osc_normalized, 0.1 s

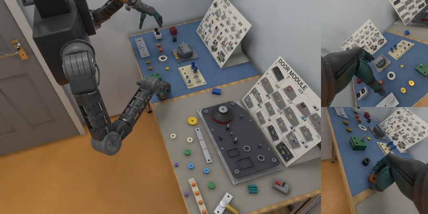R 376 -83 16, 0 1 -100, 77 64 0, 27, tips 15 25 124, 23 66 125, 7 67 125, -10 40 65. L 417 252 254, 0 -1 -100, -98 20 0, 96, tips 15 12 123, 21 -106 124, 4 -106 125, -13 -107 122. Base. Camera 177 -1039 1097, 12 63 -77, 96 -27 -8

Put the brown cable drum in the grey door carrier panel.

[0.013, -0.018, 0.043, 0.000, 0.000, 0.000, 0.78, 0.000, 0.000, 0.000, 0.000, 0.000, 0.000, 0.000, 0.000, 0.000, 0.000, 0.000, -0.006, 0.000, 0.000, 0.000, 0.000, 0.000, 0.000, -1.00, 0.000, 0.000, 0.000, 0.000, 0.000, 0.000, 0.000, 0.000, 0.000, 0.000, 0.000, 0.000, 0.000, 0.000, 0.000]
